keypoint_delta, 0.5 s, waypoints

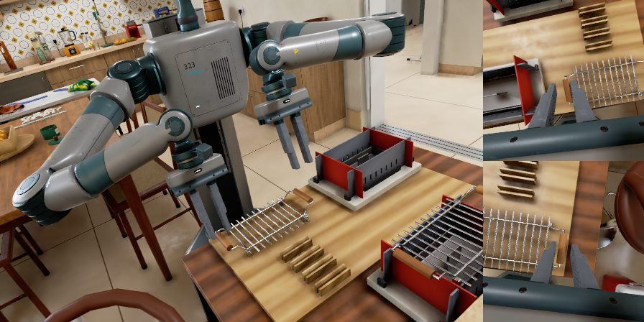R -153 487 587, 15 96 -25, -86 0 -51, 28. L 66 414 706, 16 95 -28, -88 0 -48, 28. Camera 1332, -10 48 87, 98 20 0

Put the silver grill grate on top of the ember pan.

R500500500 L495570498503500499502500501
